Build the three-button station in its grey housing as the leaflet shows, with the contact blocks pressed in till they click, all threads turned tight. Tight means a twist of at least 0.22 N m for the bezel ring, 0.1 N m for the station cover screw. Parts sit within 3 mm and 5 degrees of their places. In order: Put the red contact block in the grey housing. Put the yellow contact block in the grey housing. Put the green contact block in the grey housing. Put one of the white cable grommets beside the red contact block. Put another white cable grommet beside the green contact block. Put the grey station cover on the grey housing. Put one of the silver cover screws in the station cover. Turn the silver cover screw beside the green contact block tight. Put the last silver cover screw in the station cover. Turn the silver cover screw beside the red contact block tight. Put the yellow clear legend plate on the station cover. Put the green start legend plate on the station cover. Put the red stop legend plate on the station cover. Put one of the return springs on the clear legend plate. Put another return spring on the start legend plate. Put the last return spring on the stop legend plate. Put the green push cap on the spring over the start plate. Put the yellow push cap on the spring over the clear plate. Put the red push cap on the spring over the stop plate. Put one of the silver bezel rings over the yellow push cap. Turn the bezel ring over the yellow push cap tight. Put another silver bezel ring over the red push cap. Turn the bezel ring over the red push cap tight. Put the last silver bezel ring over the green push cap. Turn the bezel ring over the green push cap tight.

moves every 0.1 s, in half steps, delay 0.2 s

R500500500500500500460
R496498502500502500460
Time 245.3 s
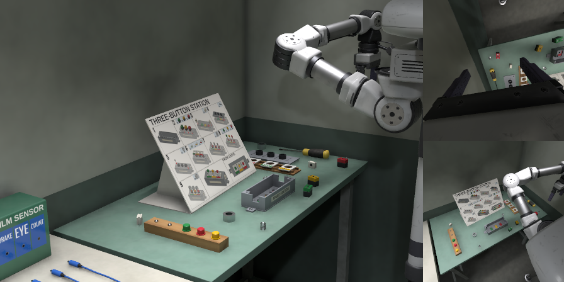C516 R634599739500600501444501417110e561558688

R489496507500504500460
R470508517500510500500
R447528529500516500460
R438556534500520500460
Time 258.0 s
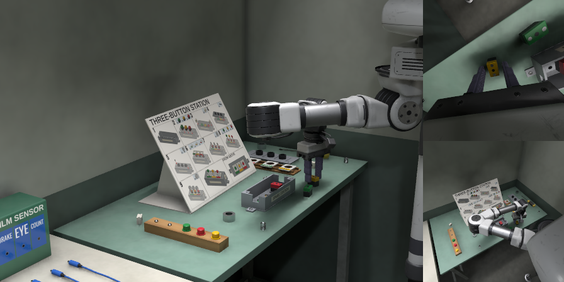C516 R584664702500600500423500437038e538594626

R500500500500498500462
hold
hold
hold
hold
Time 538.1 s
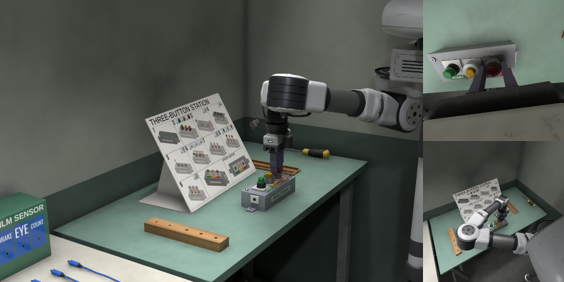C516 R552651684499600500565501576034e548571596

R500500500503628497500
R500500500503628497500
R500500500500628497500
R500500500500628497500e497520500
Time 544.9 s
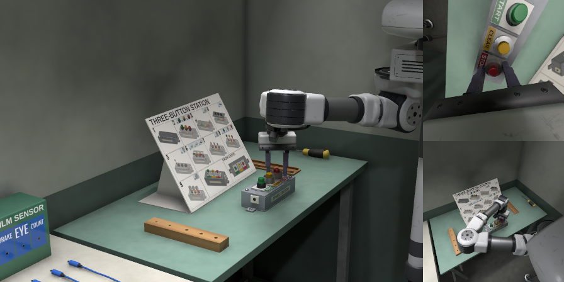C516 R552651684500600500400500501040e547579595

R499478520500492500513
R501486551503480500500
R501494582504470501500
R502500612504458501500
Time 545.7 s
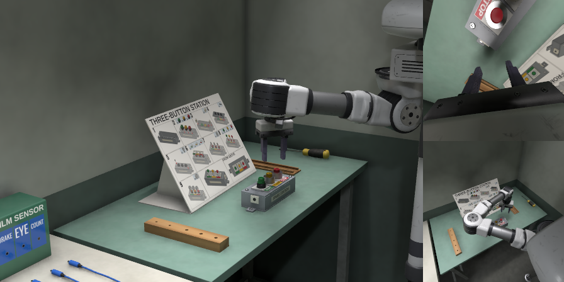C516 R552647714498600504407500463053e539578623

R486500637506448505500
R479500637505448507500
R472500636505448507500
R462500635505446507500
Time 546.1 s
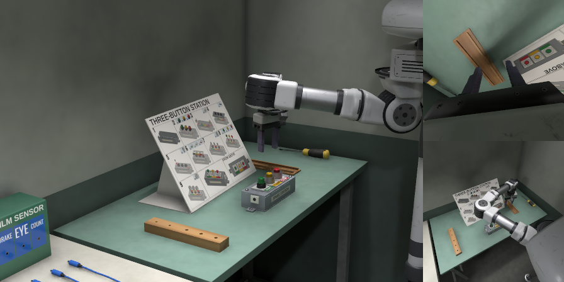C516 R550647741494600505427500432053e539579650

R450500628505448507500
R430500617505448507500
R410502600505448507500
R392506563504450508500
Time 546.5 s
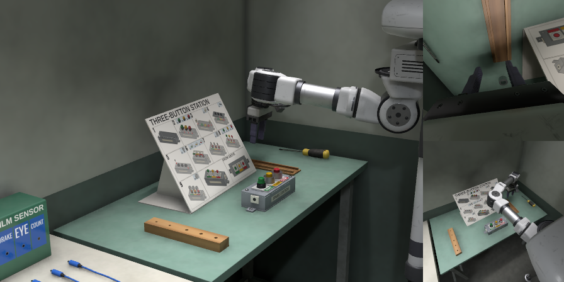C516 R540646768489599505457500410053e547581675

R386514527504454508500
R403534500502464507500
R434554489500476506500
R467552490
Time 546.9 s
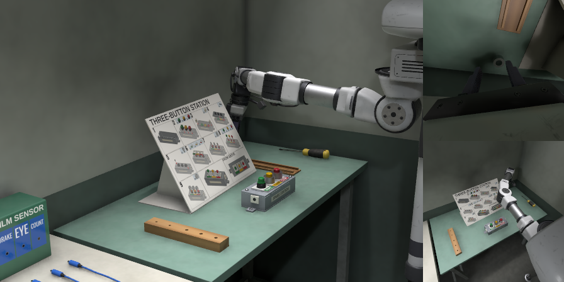C516 R518651775484599501489500401053e554586688

R484536494502496501500
hold
R497506497
hold
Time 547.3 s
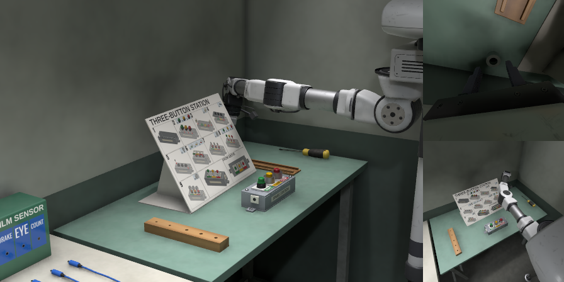C516 R515657774483599501493500400053e555590689

hold
hold
R503510500
R503524500
R502532501
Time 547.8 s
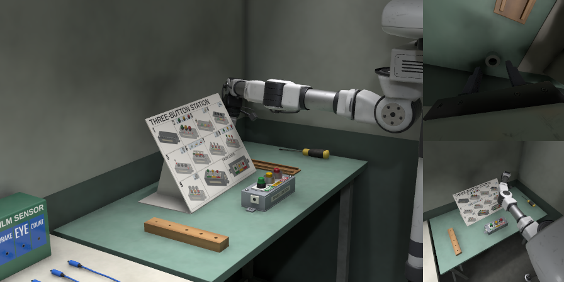C516 R515658774483599501492500400053e555590689

R500530500
R500522500
R500514500
R500506500
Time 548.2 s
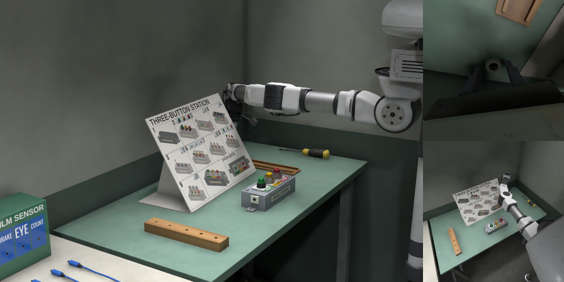C516 R516664774483599501492500400053e555594689

R500502500
hold
R500500500500500500462
hold
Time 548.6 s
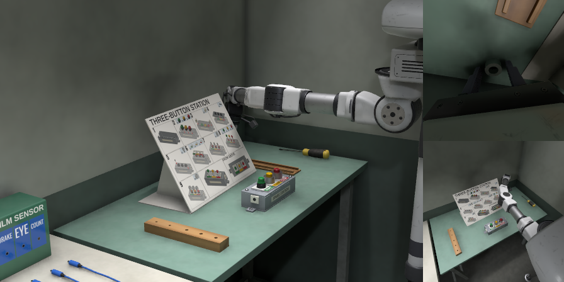C516 R516665774483599501492500400053e555594689

hold
hold
hold
hold
hold
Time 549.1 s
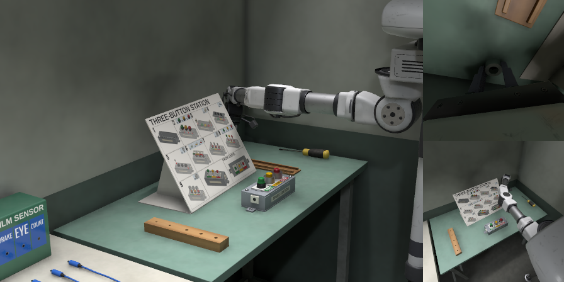C516 R516665774483599501492500400034e555594689

hold
R500486500
R501466498500498500500
R508428491500486500500
R521400478500470500500
R537384463500444500500
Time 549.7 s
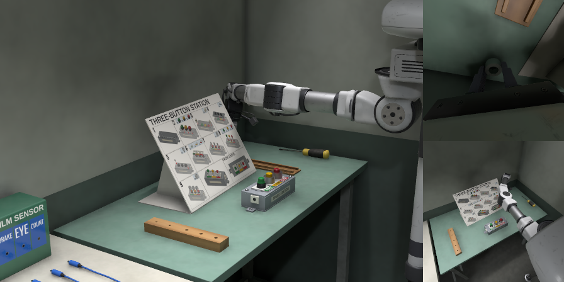C516 R516658774483599501496500400034e554590688

R551394446498422499500
R558426434498406499500
R561460428497400500500
R560486423497398500500
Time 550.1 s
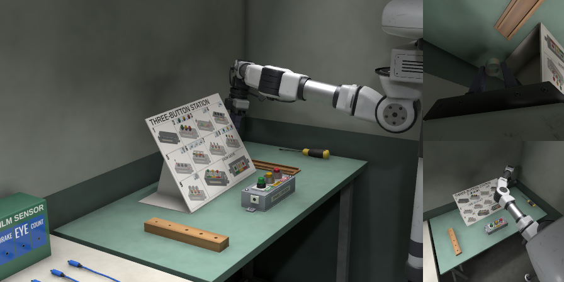C516 R525637764484599493544501410034e550577679

R560496423498400499500
R556500422500400500500
R552502420500398500500
R548502418498398499500
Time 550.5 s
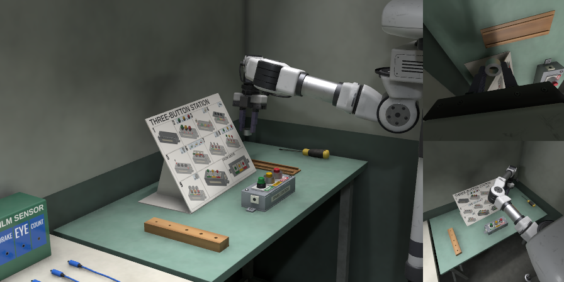C516 R537635749492598484591501459034e545572668

R544502417500398497500
R538502414500398497500
R534502413498398499500
R528500414498398499500
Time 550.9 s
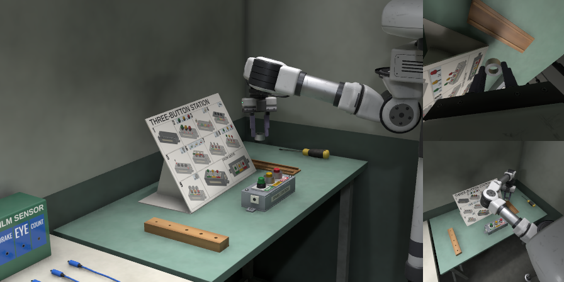C516 R546636732505599484596500529034e541569652

R523500414500398500500
R515500414500400500500
R510500414500400500500e513482385
R504500414500400497500e514506381
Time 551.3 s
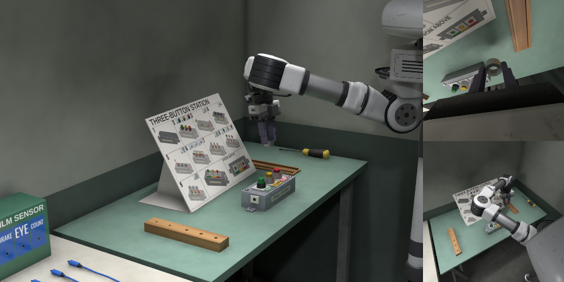C516 R551636714514599491554500584034e541563631

R499500415500400497500e523504380
R493500415498400499500e534494385
R487500416499400502500e542504386
R482500416499400502500e550502388
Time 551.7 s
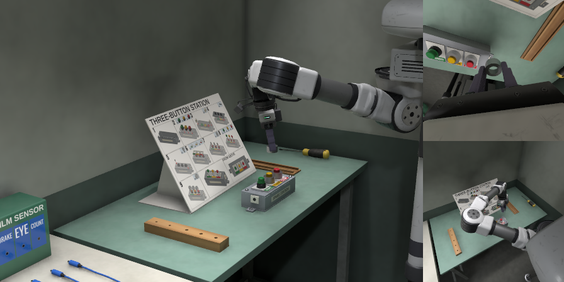C516 R551636695517598504477500597034e546562606

R476500417500400500500e559494396
R470500417498400499500e560504401
R469500419498402499500e563502410
R468500423498406499500e565486429
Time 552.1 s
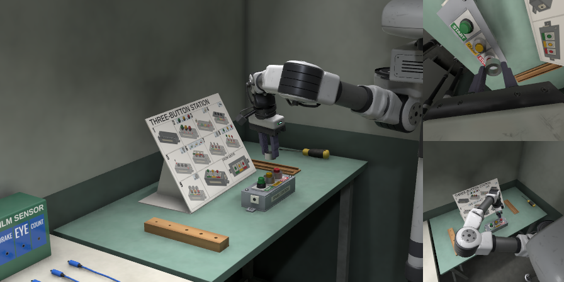C516 R546636680511598514425499566034e558563585

R469504432500416500500
R476520451500438500500
R483536470500464500500
R492538488497484500500
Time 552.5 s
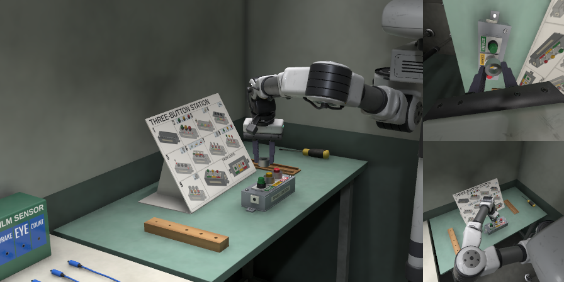C516 R540638665502598518401500511034e570560573

R498528496
R501514498
hold
hold
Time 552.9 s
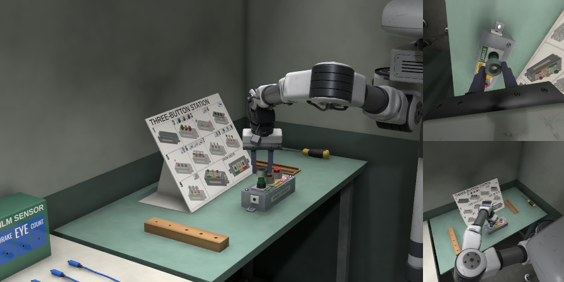C516 R539643664501599517400500507034e569561573

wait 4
R499510502
R499520502
R499526502
R497522500
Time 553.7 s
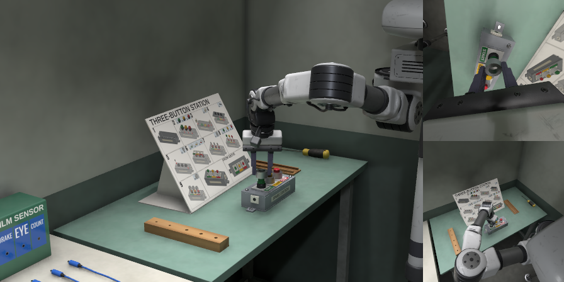C516 R539646664501599517400500507034e568562573

R498516499
R500508500
R500504500
R500504500
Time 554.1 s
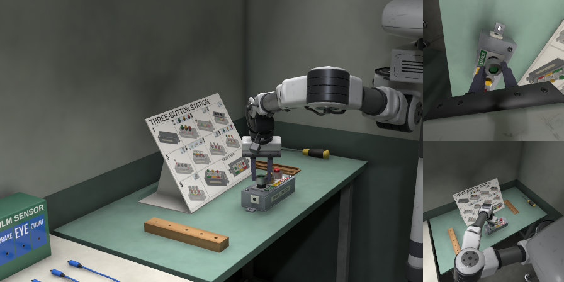C516 R539649664501599517400500507034e567563573

R500504500
R500504500
R500504500
R500504500
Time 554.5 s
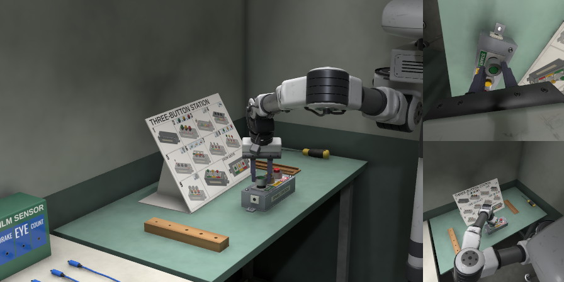C516 R539649664501599517400500507034e567564573

R500504500
R500504500
R500504500
R500504500
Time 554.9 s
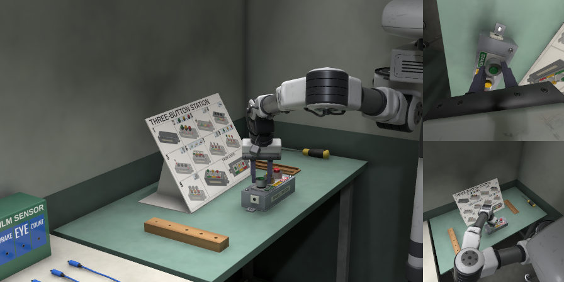C516 R539650664501599517400500507034e567564573

hold
hold
R500502500500500500510
R500502500500500500506
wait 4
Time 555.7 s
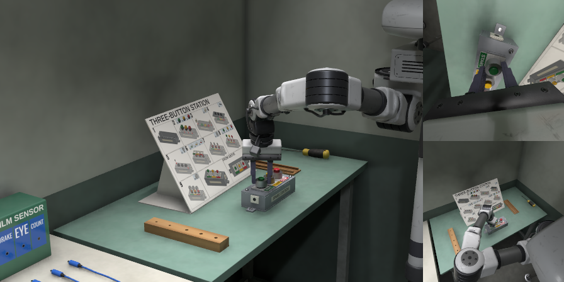C516 R539651664501599517400500507039e567564574

R500498500499500502500
R500494500493500502500
R500490500489500501500
R500488500487500500500
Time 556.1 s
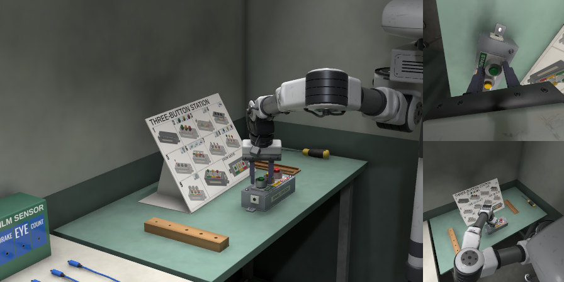C516 R539651664500599516400499507040e566563574

R498490499487500500500e486490520
R500490500489500501500e486498517
R500490500489500501500e486504514
R501488498487500500500e486504514
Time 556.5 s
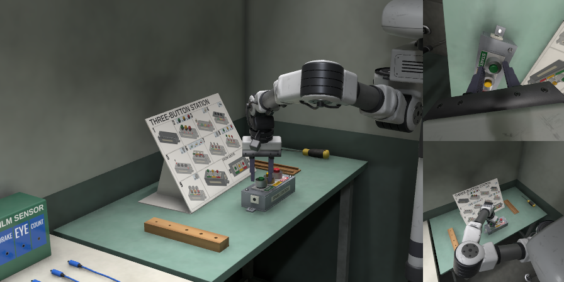C516 R539648664500600507400500507040e564561578

R498498499490496499500e487508512
R500516500494490500500
R500522500497488500484
R500514500
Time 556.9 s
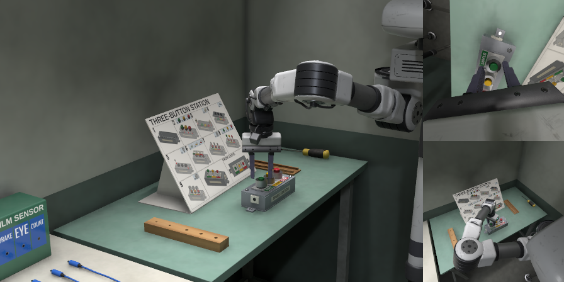C516 R539647664500600500400500505040e561562581

hold
hold
hold
hold
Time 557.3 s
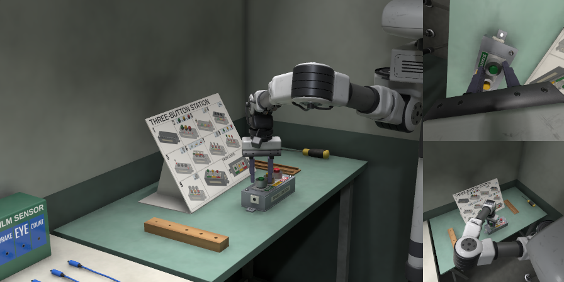C516 R539650664500600499400500501034e560562582

R500500500502518501500
R500500500502548501500
R500500500501582498500
R500500500501608498500
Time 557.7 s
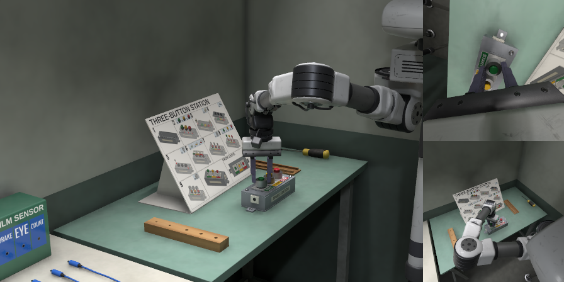C516 R539650664500600500400500509034e560563581

R500500500503622500500
R500500500501628498500
R500500500501628498500e496526492
R499500502500628500500
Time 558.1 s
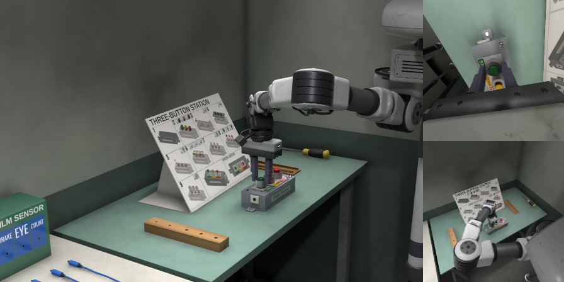C516 R539650664500600500434500575034e560567580

R499500502501628498500
R499500502503628500500
R499500502503628500500
R499500502503628500500
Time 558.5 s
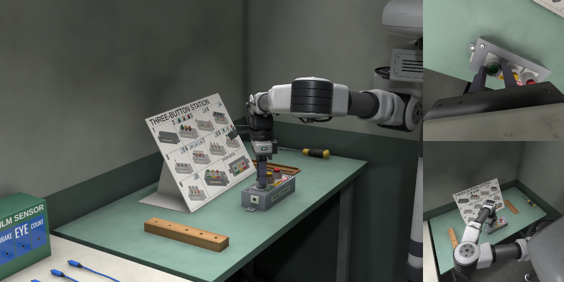C516 R539650664501600499518500598034e559571579

R499500502503628500500
R499500502501628498500e498522496
R499500502503628497500
R500500503503628497500
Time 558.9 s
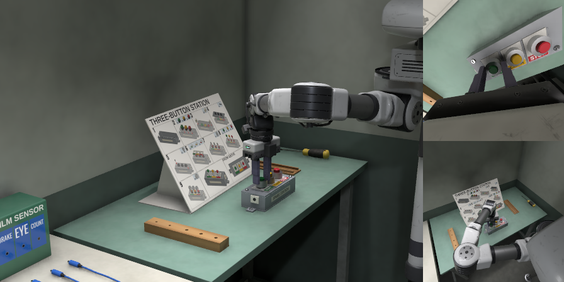C516 R539650664499600499588501548034e559574578

R500500503503628497500
R500500503501628498500
R500500503501628498500
R500500503501628498500
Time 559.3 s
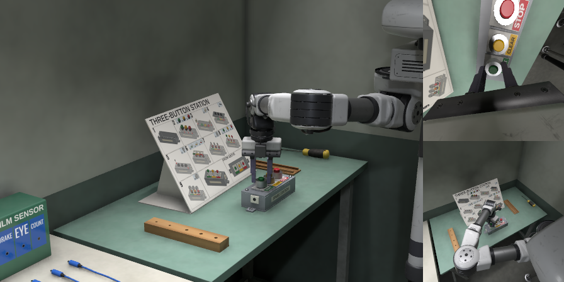C516 R539650664499600500592500461034e559577577

R500500503500628497500
R500500503500628497500
R500500503501628498500
R502500501501628498500e500516497
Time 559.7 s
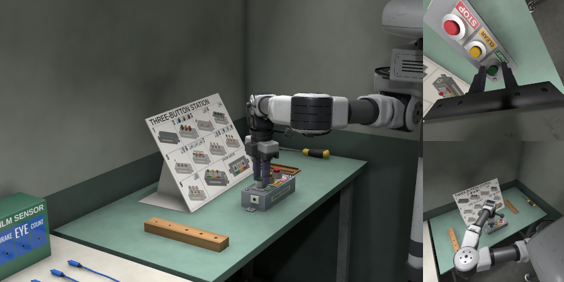C516 R539650664499600500527500404034e559578577

R502500501500628500500
R502500501500628500500
R502500501501618498500
R500500500501602498500
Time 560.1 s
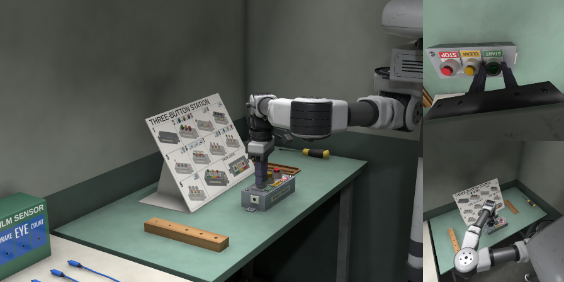C516 R539650664499600500442500419034e559581577

R500500500501572498510
R500500500501536498506
hold
hold
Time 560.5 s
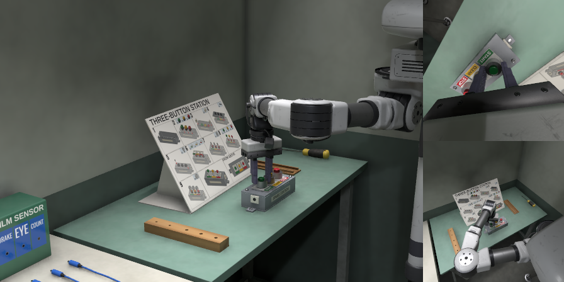C516 R539650664499600500405499469034e559581577

hold
R500500500500500500500
hold
hold
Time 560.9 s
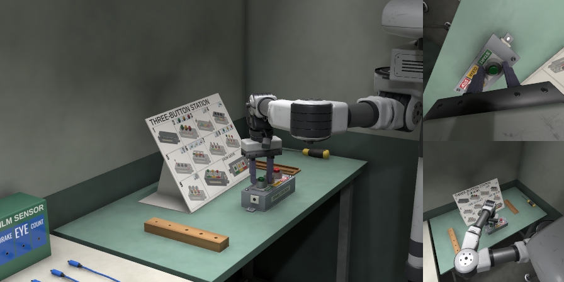C516 R539650664500600500405500470040e559581576

R500494500
R500488500500494500500
R500490500500468500500
R500496500500436500500
R500500500500404500500
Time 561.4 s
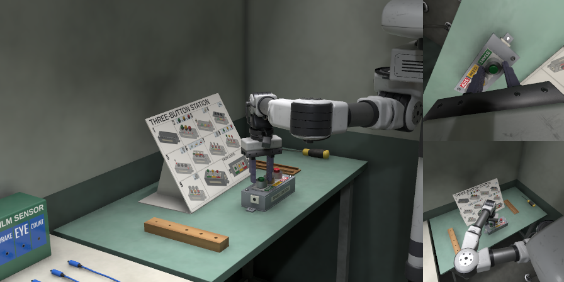C516 R539649664500600500406500467040e559580576

R500500500500384500500e501496498
R500500500500376500500
R498500499498374499500
R498500499498372499500
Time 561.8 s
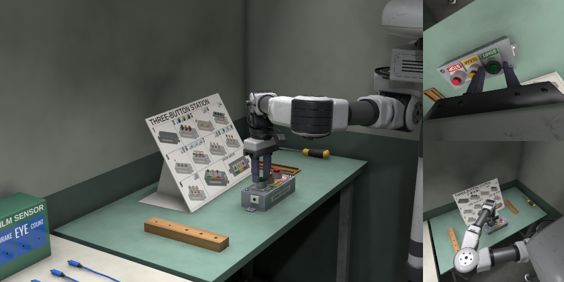C516 R539649664500600500449500414040e559579577

R500500500499372502500
R502500501499372502500
R500500500500372500500
R500500500500372500500e500494503
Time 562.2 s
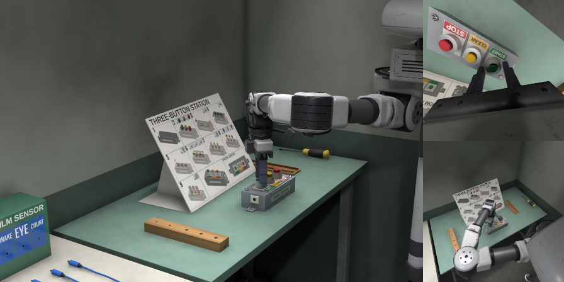C516 R539649664500600500545500411040e559576577

R500500500500372500500
R500500500500374500500
R500500500499372502500
R500500500499372502500
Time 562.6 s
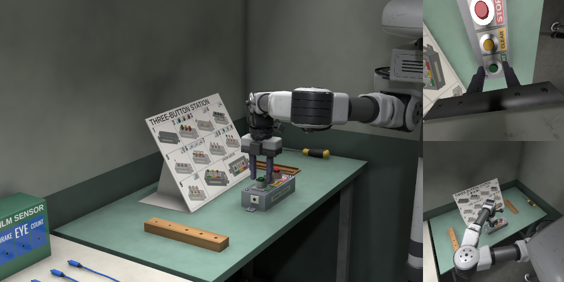C516 R539649664500600500595500469040e560574578

R500500500500372500500
R500500500500374500500
R500500500500372500500
R500500500500372500500
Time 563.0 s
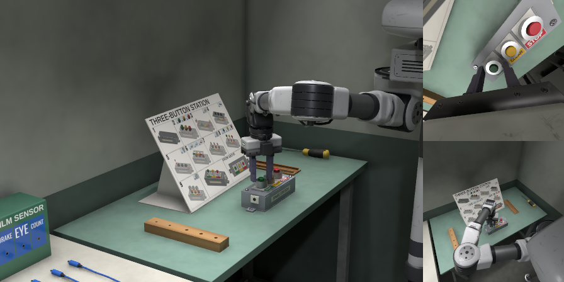C516 R539649664500600500577500563040e560570578

R500500500500372500500e502486504
R500500500497374500500
R500500500497372500500
R500500500500372500500
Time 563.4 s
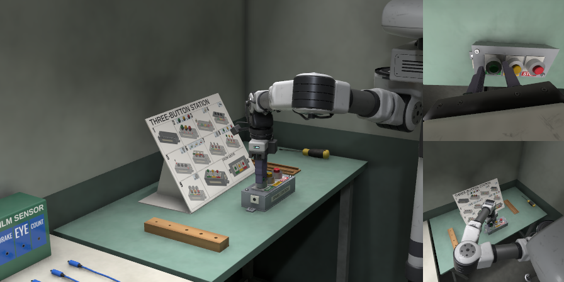C516 R539649664500600500510500600040e560566580

R500498500500372500500
R500500500500374500500e501512493
R500502500499376502500e497520495
R500508500499390502500
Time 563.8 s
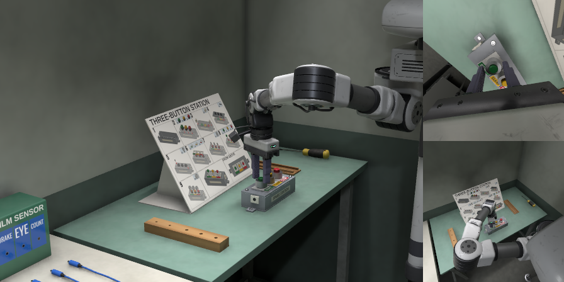C516 R539648664500600500429500570040e561563580

R500508500499412502484
R500508500500448500500
hold
hold
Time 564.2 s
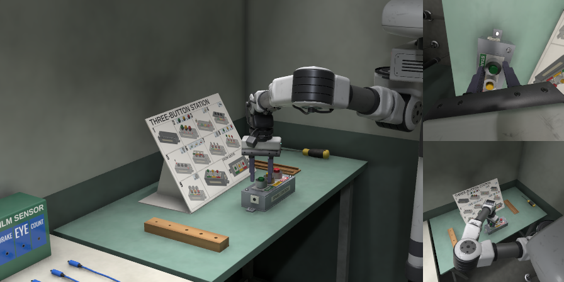C516 R539650664499600500400499507040e560564581

R500500500500500500500
hold
R500500500500506500500
R500500500500534500500
R500500500500566500500
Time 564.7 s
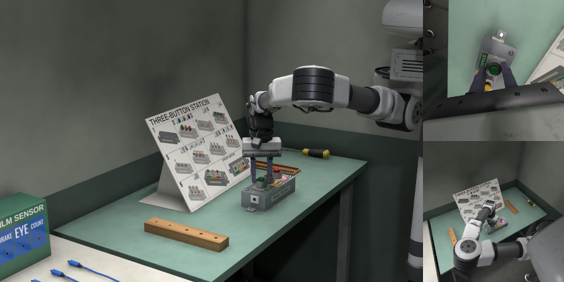C516 R539650664500600500400500504033e560564581

R500500500500596500500
R500500500501616498500e498524493
R500500500501626498500
R500500500501628498500
